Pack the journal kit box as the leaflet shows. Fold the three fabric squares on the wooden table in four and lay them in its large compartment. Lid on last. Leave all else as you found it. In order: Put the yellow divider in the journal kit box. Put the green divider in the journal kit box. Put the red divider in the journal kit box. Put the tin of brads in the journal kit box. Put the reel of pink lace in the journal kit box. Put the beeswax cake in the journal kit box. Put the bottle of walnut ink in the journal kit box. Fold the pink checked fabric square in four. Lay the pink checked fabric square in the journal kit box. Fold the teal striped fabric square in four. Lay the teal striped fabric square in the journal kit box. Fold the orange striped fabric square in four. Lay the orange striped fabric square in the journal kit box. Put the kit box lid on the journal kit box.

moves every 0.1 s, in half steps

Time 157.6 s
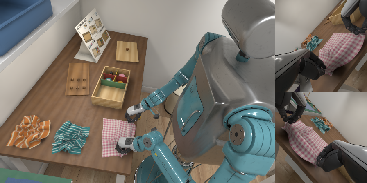C544 R518705399501600500400501498001t515542622i521557624m504558624e590659456 L510703352500600500596500473000t513457622i522444625m504443624e577659286

Rt501480503i500515501m500515502 Lt503522503i499485500m500487502
Ri500511501m500509501 Li500488501m500489502
Rt500494500m500503500 Lt500506501i500495501m500493501
Lt500501500i500499500m500497500
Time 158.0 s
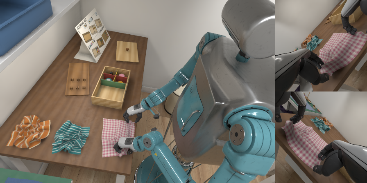C544 R518705399501600500400501498030t515524624i521570625m504570625e590659456 L510703352500600500596500473031t515476625i521430626m504431626e577659285

hold
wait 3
R500496500 L500496500
R500490500 L500490500
R500480500 L501480499
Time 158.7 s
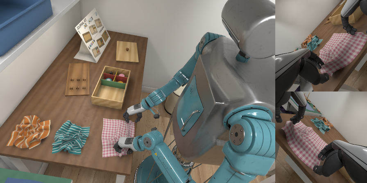C544 R518704399500600500400500498030t515525624i521570625m504569625e589659456 L510702352500600500596500473030t515476624i521430625m504431625e576659285

R500472500 L501472499
R497462500 L500462500
R493458502t500501500i500499500m500499500 L496458499t500499500
R483460501500502500500t500503500i500497500e474498498 L490460499500498500500i500501500m500501500
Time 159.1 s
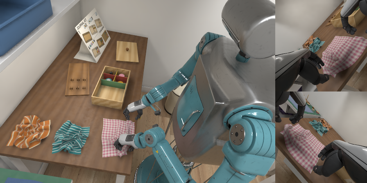C544 R517696399500600500400500498030t515525624i521570625m504569625e588659456 L510695352500600500596500473030t515476624i521430625m504431625e575659285

R473468500500504500500t500501500i500499500 L484468499500496500500
R462478500500504500500t500504500i500497500m500499500 L479480497500492500500
R453486501500504500500t500499500i500501500 L474488496500490500500
R448490501500506500500 L470494494500490500500
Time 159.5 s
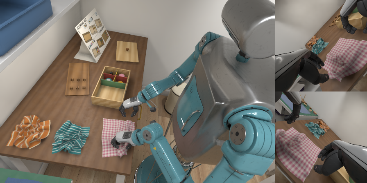C544 R510691399500600500400500500025t516527624i521567625m504568625e581659454 L506690351500600500598500478028t515475624i521431625m504432625e572659288

R445492501500506500500i500501500 L470496494500492500500
R446492503501506501500 L470494494500492500500
R445492504501506501500 L471494496500492500500
R446492503500506500500 L471494496500490500500
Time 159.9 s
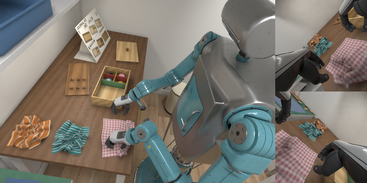C544 R498689400500600500400500505028t515525624i521568625m504568625e573658449 L500689350500600500599500484028t515475624i521431625m504432625e568659290

R450492501500506500500 L471496496500492500500
R456494501499506501500 L477496495500494500500
R466496502 L481496497499494501500
R477496501 L489498498
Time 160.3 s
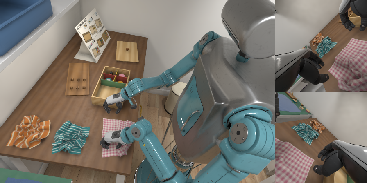C544 R489688400500600500400500509028t515525624i521568625m504568625e566656446 L495688349500600500599500489028t515475624i521431625m504432625e565659293

R486498501501502501500 L493498499500498500500
hold
hold
hold
hold
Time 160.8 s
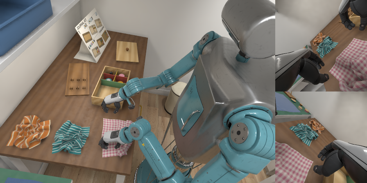C544 R487688400500600500400500510028t515525624i521568625m504568625e565656445 L494688349500600500600500490028t515475624i521431625m504432625e564658293

hold
R499504501500498500500 L497504500500496500500
R496508502 L496510502500494500500
R493516502499496499500 L493518502500490500500
R492524500499492499500 L490524502500484500500e498504514
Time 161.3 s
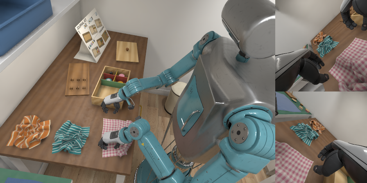C544 R486690400500600500400500508028t515525624i521568625m504568625e565656446 L493690349500600500600500495028t515475624i521431625m504432625e565659295

R489532503500490497500e494494513 L486532504501478499500
R485540505500488497500 L483540506501474499500
R486544504499488499500 L486544506500476500500
R490546502499490499500 L490546505500480500500e494502519
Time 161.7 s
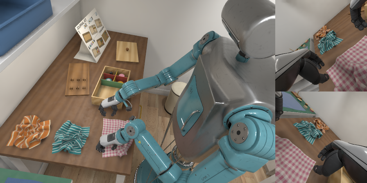C544 R483698401502600500400502500028t515525624i521568625m504568625e564655447 L490698350501600501599499512028t515475624i521431625m504432625e565660301

R494540500 L493540502e486496498
R497532500 L496532499e491496492
R500522500 L500522500500500500500
R503514500 L501514499
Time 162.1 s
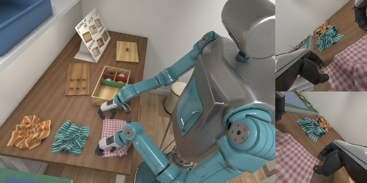C544 R483705401502600500400502497028t515525624i521568625m504568625e564655447 L489705350501600500599499517028t515475624i521431625m504432625e563660300

L500506500
hold
hold
hold
R500502500 L501502501
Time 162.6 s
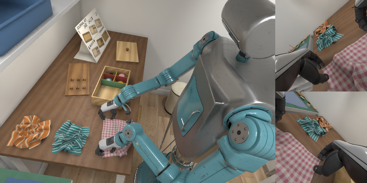C544 R483706401502600500400502497028t515525624i521568625m504568625e564655447 L489706351501600501599499517028t515475624i521431625m504432625e563660300

L500504500
R499506499 L500506500
R499510499 L500508500
R499512501 L501512501
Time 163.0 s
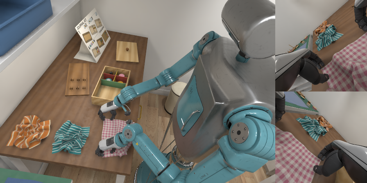C544 R483707401502600500400502497028t515525624i521568625m504568625e564656446 L489707351501600500599499517028t515475624i521431625m504432625e563660301

R500512500501500501500 L501512501499500499500
R500510500 L501510501
R500508500 L500508500
hold
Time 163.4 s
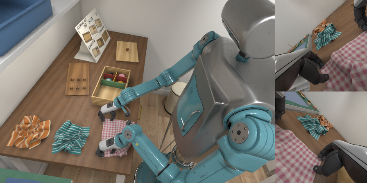C544 R483709401502600500400502497028t515525624i521568625m504568625e565656446 L489709351502600500599498517028t515475624i521431625m504432625e563660301

R500502500 L501502499
hold
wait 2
R500502500 L500502500
R500504500 L500504500
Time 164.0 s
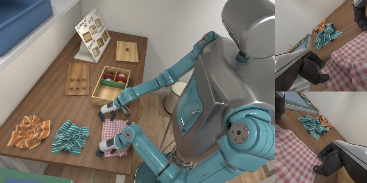C544 R483709401502600500400502497028t515525624i521568625m504568625e565656446 L489709351502600500599498517028t515475624i521431625m504432625e564660301

R500506500 L500508500
R500508500 L500510500
R500510500
R501510501m500501500
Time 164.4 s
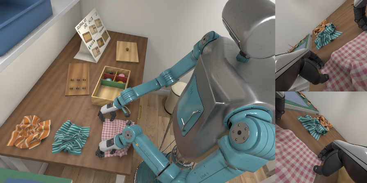C544 R482710401501600500400501497027t515525624i521567625m504568625e565656445 L489710351501600500599499517028t515475624i521432625m504432625e564660301

L500510500
Rt500508499i500496499m500498500 Lt500491498i500504499m500502499
Rt501517496i500489497m500495499 Lt501482495i499510497m500505498
Rt502525492i500484495m500492497 Lt502474491i499515495m500508497
Rt502520493i499487496m500493498 Lt502481493i499512496m500507498
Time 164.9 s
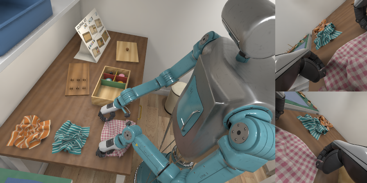C544 R482710401501600500400501497001t516542620i521556622m505561622e565656445 L489711351501600500599499517001t516457619i520443622m504439622e564660301

Ri499492497m500495499 L503506500i500507498
R501506501t501509497i500493498m500497500 L503506500t501491497i500507498m500503500
R501508501t501507498i500494499 L503508500t501492498i500507499
R501510501t500504499i500495500m500499501 Lt501494499m500502501
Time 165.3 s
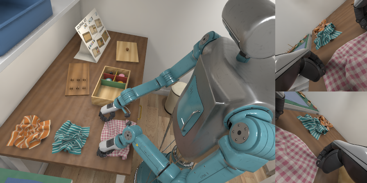C544 R482710401501600500400501497000t516543620i521556623m505558622e565656445 L489710351501600500599499517000t516456620i520442623m504442622e564660301

Rt500500501i500497500m500500501 L501510499t500497500i500505500m500501501
Rt500502500i500497500m500499501
Rt500501500i500498500 Lt500498500i500504500
R503510500t501507498i500495499m500498500 Lt501492497i500507498m500502500
Rt501514495i500491497m500496499 L503510500t501487495i500510496m500504499
Rt502516493i499489496m500495498 Lt502484494i500511496m500505499
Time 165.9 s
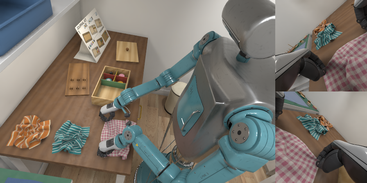C544 R482710401501600500400501498000t516541622i521555623m504556623e565656445 L489710351501600500599499517000t516457621i521444624m504445623e564660301

Rt502517493i499488496 Lt502484493i499512495
Ri499488495m500496498 Li499513495m500504499
Rt502518492i500487495m500495498 Lt501483493i499514495
hold
Lm501504498
Lt502482492i499515494
Rt502518492 Lm500505498
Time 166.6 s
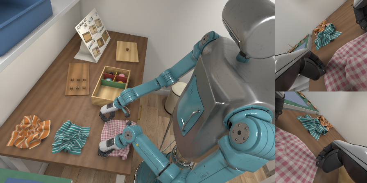C544 R482710401501600500400501498000t516541622i522554624m504554623e565656445 L489710351501600500599499517000t516457622i520443624m505446623e564660301

hold
R504510501 L500510497
R504506501 L500506497
R504500501 L500500497500502497500
R504488501t502518492 L497488497
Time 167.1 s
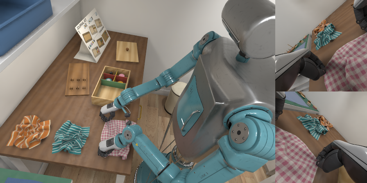C544 R483710401501600500400501497000t516542622i522554624m504554623e565656446 L489710351502600500599498516000t515457622i519443624m504447623e564660301

R503474503i498487494m500495498 L494474497500504500500i501516494
R501462501500502500500 L492462500499506501500
R504456501500504500500i498486494 L492458500500508500500t502481492
R504452501500504500500t503518492 L490454502500508500500m501505498
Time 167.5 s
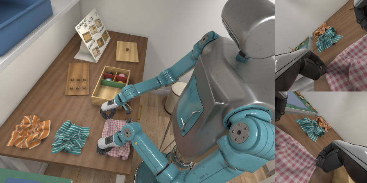C544 R484703401501600500400501499000t515542622i522555624m504554623e565656447 L487703351502600500599498512000t517456622i522444625m504447623e562659300

R503452500500504500500 L490452499500508500500
R501452501 L489452501500508500500i497516493
R499452501500502500500t503519492 L486452501500508500500t501481491
R496454502500504500500 L486454501500506500500i498517493
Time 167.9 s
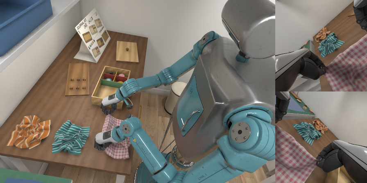C544 R484692401501600500400501501000t515542622i522554624m504554623e564655448 L485692351501600500600499506000t515456622i520443625m504448624e558657299

R494454500m501495498 L485454502500506500500m500505498
R493454502i498485494 L483454501500506500500
R490454502500502500500 L482454502500504500500e469484499
R487456502m500494498 L480456501500504500500
